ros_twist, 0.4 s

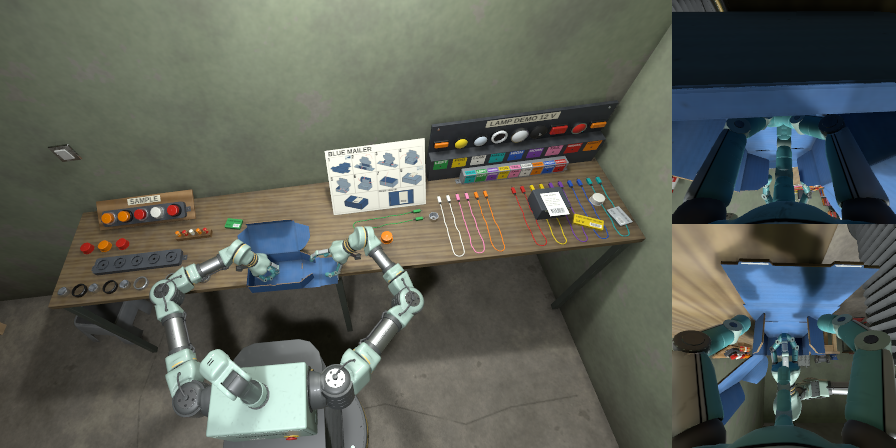R 543 -173 910, -1 74 -67, -87 32 37, 85, tips 0 -50 147, 44 25 147, -43 25 146. L 540 39 865, 6 -32 -95, 87 47 -11, 0, tips 0 5 143, 4 -5 144, -7 -4 146. Base. Camera -159 -321 2238, 55 5 -83, -6 -99 -10

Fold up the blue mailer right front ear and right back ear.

right_twist: {linear: {x: -0.009, y: 0.041, z: -0.001}, angular: {x: 0.00, y: 0.01, z: -0.02}}
right_gripper: {position: 0.085}
right_thumb: {thumb_x: 0.000, thumb_y: 0.000, thumb_z: 0.000}
right_index: {index_x: 0.000, index_y: 0.000, index_z: 0.000}
right_middle: {middle_x: 0.000, middle_y: 0.000, middle_z: 0.000}
left_twist: {linear: {x: 0.001, y: 0.052, z: 0.003}, angular: {x: 0.00, y: 0.00, z: 0.00}}
left_gripper: {position: 0.000}
left_thumb: {thumb_x: 0.000, thumb_y: 0.000, thumb_z: 0.000}
left_index: {index_x: 0.003, index_y: -0.002, index_z: 0.001}
left_middle: {middle_x: -0.004, middle_y: -0.003, middle_z: 0.002}
cmd_vel: {linear: {x: 0.000, y: 0.000}, angular: {z: 0.000}}
